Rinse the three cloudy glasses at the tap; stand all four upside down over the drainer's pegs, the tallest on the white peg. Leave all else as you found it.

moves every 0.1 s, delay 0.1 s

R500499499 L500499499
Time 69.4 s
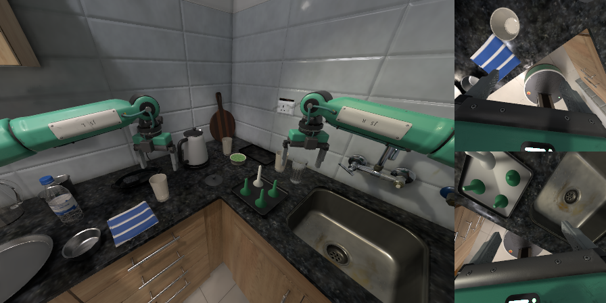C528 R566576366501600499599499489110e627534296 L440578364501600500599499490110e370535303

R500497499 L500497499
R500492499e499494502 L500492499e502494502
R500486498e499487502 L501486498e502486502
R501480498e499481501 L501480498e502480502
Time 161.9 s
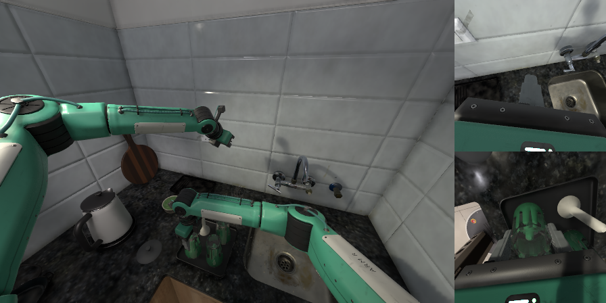C528 R465653344500600501538499593063e555595318 L502575405539571558579507439000e404523322

hold
hold
R501499498
hold
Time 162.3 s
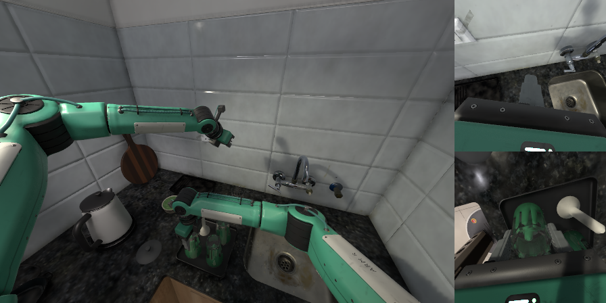C528 R465653343500600501538499593062e555595318 L502576405539572558579507439000e404523321

R501498498
hold
R501498499
hold
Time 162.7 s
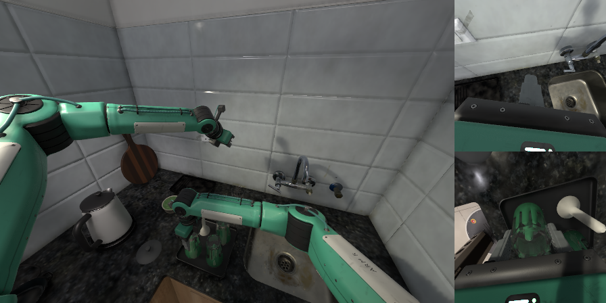C528 R465653343500600501538499593062e555595318 L502575404539571558579507439000e404523321

R501499499500500500514
hold
hold
hold
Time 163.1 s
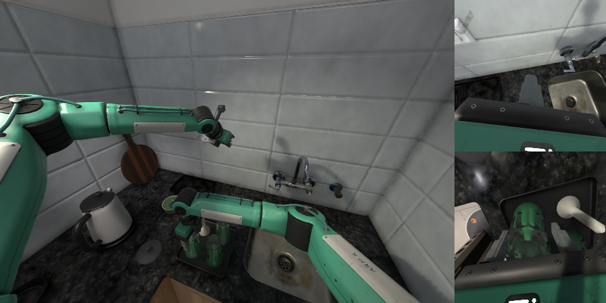C528 R465653343500600501538499593076e555595318 L502575404539571558579507439000e404523321

hold
R501502498
R502506498499500500500
R503499499
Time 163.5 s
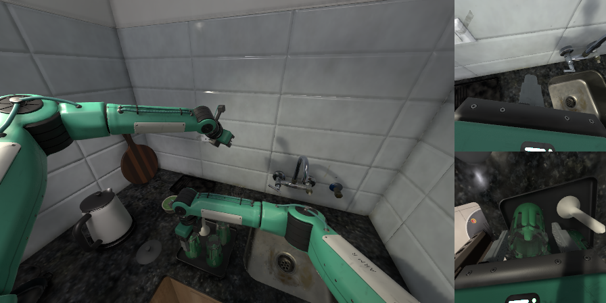C528 R465653343500600501538499593076e555595318 L502575404539571558579507439000e404523321

R502485499
R501470499
R502460500501501501500
R508459503504505504500
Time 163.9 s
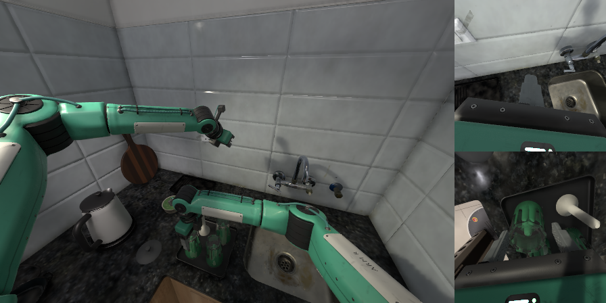C528 R465648343500600500538500593076e556593318 L502575404539571558579507439000e404523321

R515464507507509508500
R524473514512514512500
R531483521515517515534e554504496
R536491526517519517500e556510491
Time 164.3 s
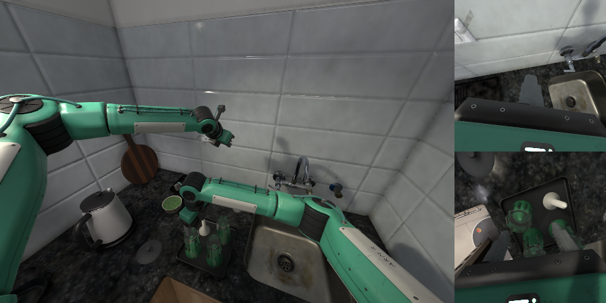C528 R471633347490599512550495587076e568589320 L502575404539571558579507439000e404523321

R537497530518520516500e553514487
R538502533519519515500
R539506537520518514500
R540510538520518514500
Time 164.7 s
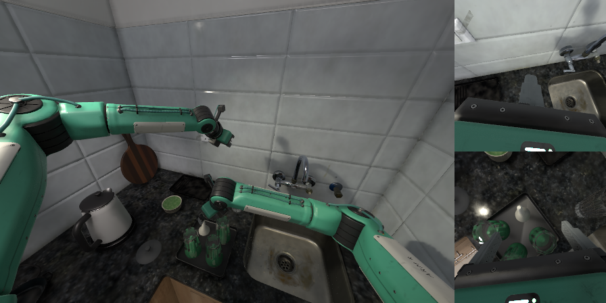C528 R486631360474587542574490566110e590594315 L502575404539571558579507439000e403523321

R542514539520517514500
R543516538521515514500
R542517535521514514500
R537517528520512513500e517533469
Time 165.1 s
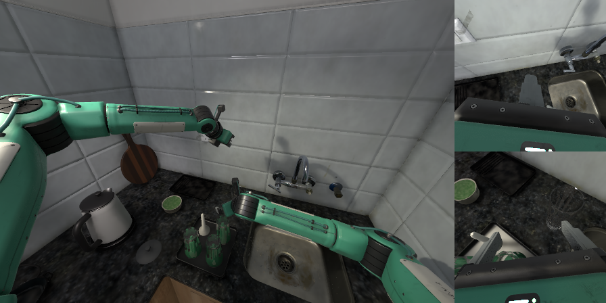C528 R501636376472568568589491545110e605607303 L502575404539571558579507439000e404523321

R530514522517509511500e510528473
R521510515512505507500e504522480
R514507509507503504500e500516487
R507503504504502502500e499508494
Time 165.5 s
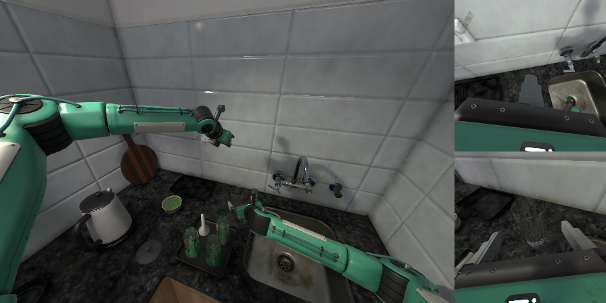C528 R516643388474543587596499529110e611619292 L502575404539571558579507439000e403523321

hold
hold
hold
hold
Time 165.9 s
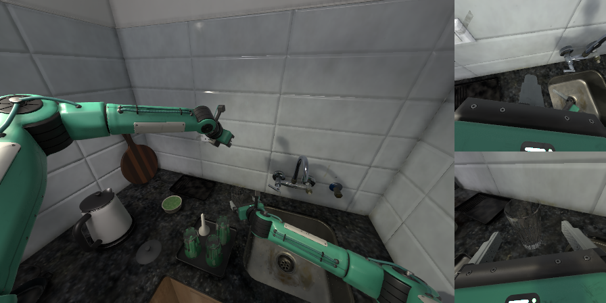C528 R518645390475538589596500527110e611621290 L502575404539571558579507439000e403523321

hold
R499498499
hold
hold
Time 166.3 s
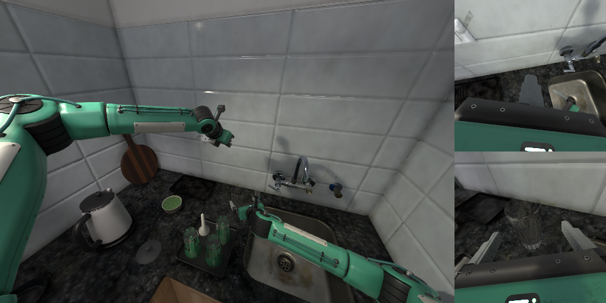C528 R518644390475538589596500527110e611621290 L502575404539571558579507439000e403523321

hold
R499501502
R498502506
R496505513
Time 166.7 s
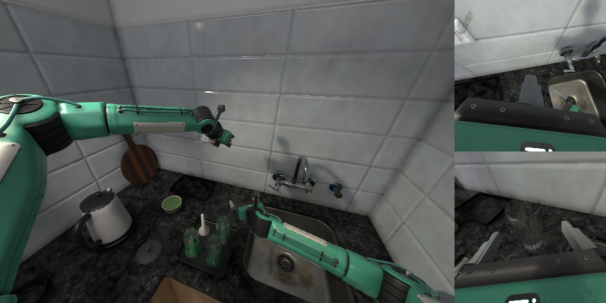C528 R518644390475538589596500527110e610621290 L502575404539571558579507439000e403523321

R494508519
R493510524
R492510526
R493509523e480497513
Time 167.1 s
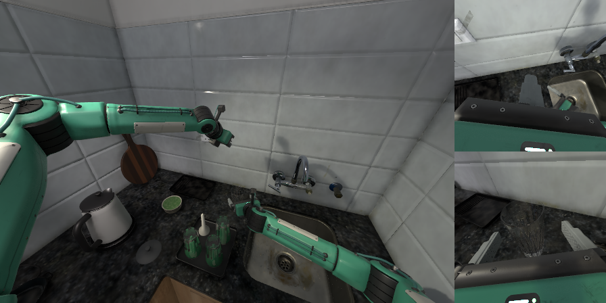C528 R515648398475538589596500527110e605622294 L502575404539571558579507439000e403523321

R494507518500500500460e484496511
R496504511500500500460
R498502505500500500460
R500500501500500500469
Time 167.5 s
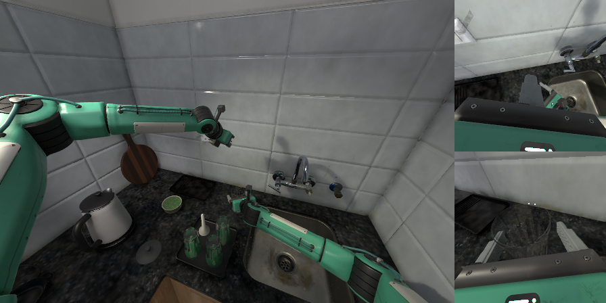C528 R512652407475538589596500527082e598621297 L502575404539571558579507439000e404523321

hold
hold
R501498499
R501493499
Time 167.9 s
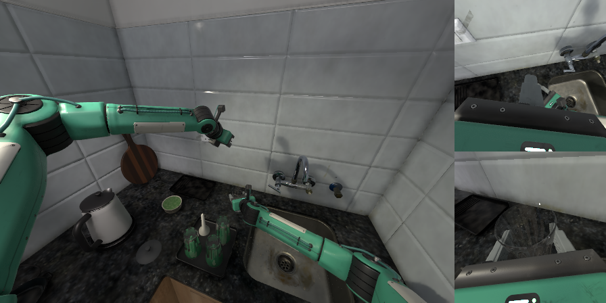C528 R512652407475538589596500527068e597621298 L502575404539571558579507439000e404523321

R501486499
R500478499
R500474498
R499477498
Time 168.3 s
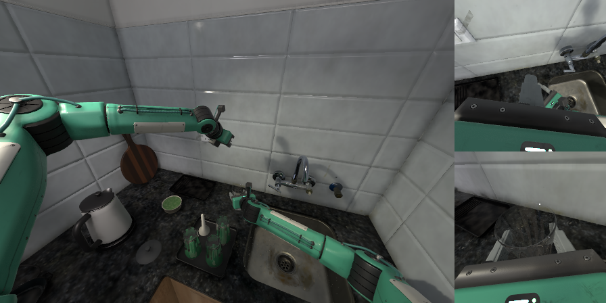C528 R513647407475538589596500527068e599619298 L502575404539571558579507439000e403523321

R500485499e502491506
R500491499
hold
hold
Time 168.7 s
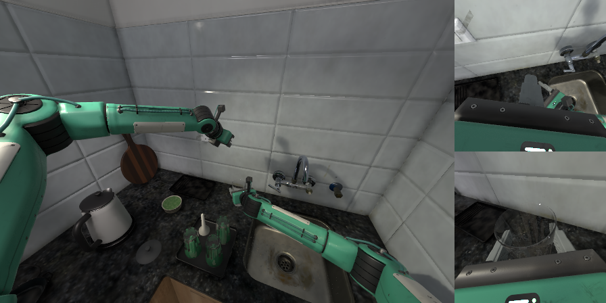C528 R512640407475538589596500527068e600616300 L502575404539571558579507439000e403523321

hold
hold
hold
R501499499
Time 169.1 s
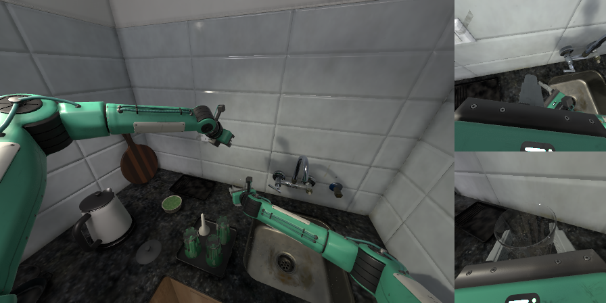C528 R512640407475538589596500527068e600616300 L502575404539571558579507439000e403522321

hold
hold
hold
R502497497500501503500
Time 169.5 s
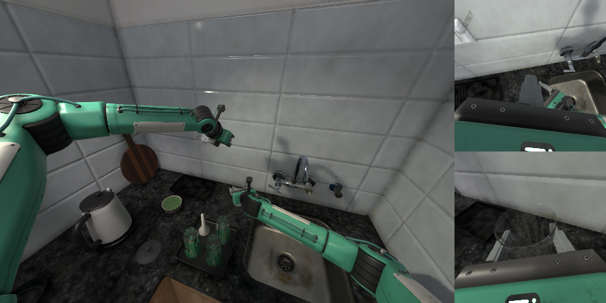C528 R513641407475538589596500527068e600616300 L502575404539571558579507439000e403522321

R505495494499502507500
R509493489497503513500
R512489485496504519500
R515488482496504524500
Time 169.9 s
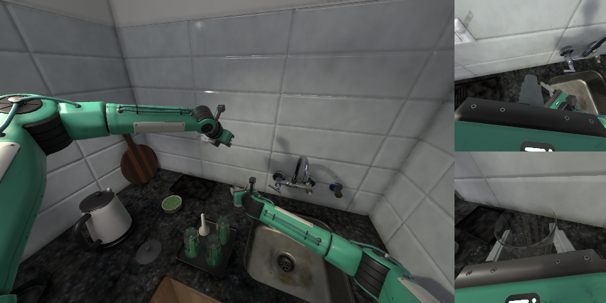C528 R515639405473538589596511524068e603618297 L502575404539571558579507439000e404522321

R517487480496505527500e516517475
R519487477496506529500e516519471
R519488475496506529500
R520491473497505528500 L501500497
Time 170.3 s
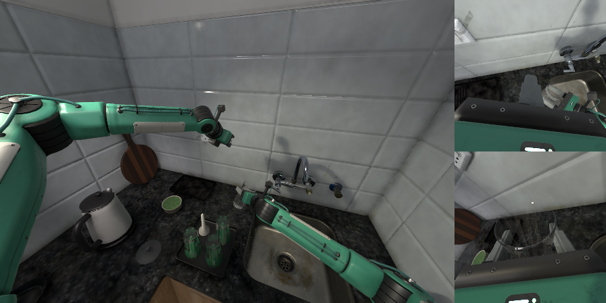C528 R521635397466532588586549515068e610626286 L502575404539571558579507439000e403523321

R521492471499505528500 L502500496500501500500
R522494468501505528500 L507504490500506499500
R524496465502505528500 L513510482499511497500
R524496465502505528500 L521518472499516495500
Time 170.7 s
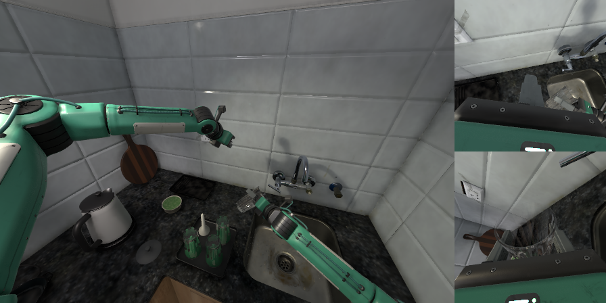C528 R531632385462520590559581507068e614638267 L504576403542571556576506436000e403524321

R524496466502505528500 L529524463498521493540e493528508
R524495469502504528500 L532528457498524492540e494535510
R524493473501504528500 L533529455499526492540e495542511
R522490477500504529500 L533529454500527492540e497548511
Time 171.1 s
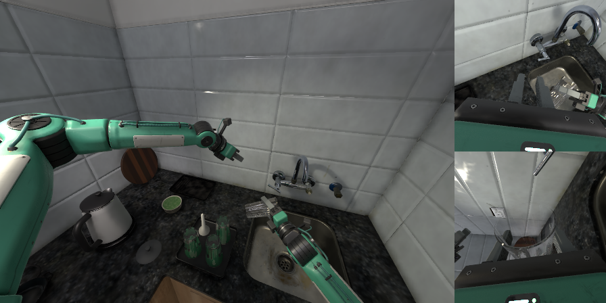C528 R542630371463502593521598506068e610650242 L515586389562568539555498416032e399534324

R522488480499504529500 L532529454500526491540e502552511
R521487485498503529500 L529528455501525492531
R520486488498502528500 L528528455502524492500
R517487490498502524500 L524524461503521493500
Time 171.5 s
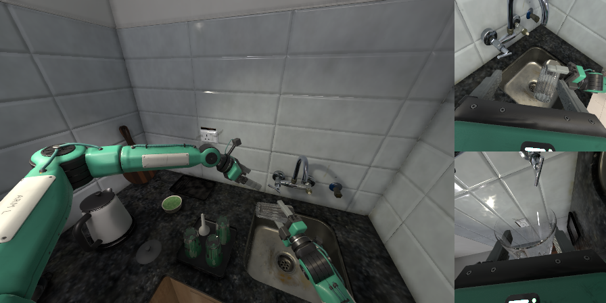C528 R552626363470490595478598503068e601656226 L529599369580559511518494402102e400555329

R513489492498501519500 L519518469502516495500
R509492494499501513500 L512512478502511496500
R505495496500501508500 L507507486501507497500
L503503493e504505501
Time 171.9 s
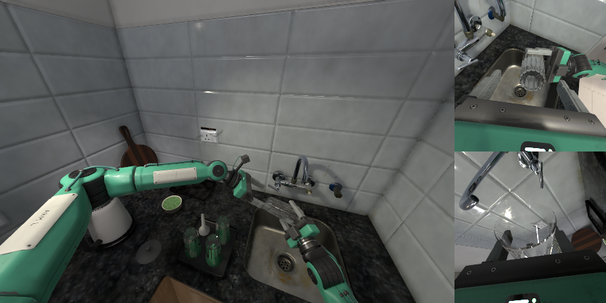C528 R558622360475486596453588501068e596658221 L537607357585553493495496400102e403572330

R500498499500500501500 L501501497500501500500e502498501
Le500500500
L499499499
hold
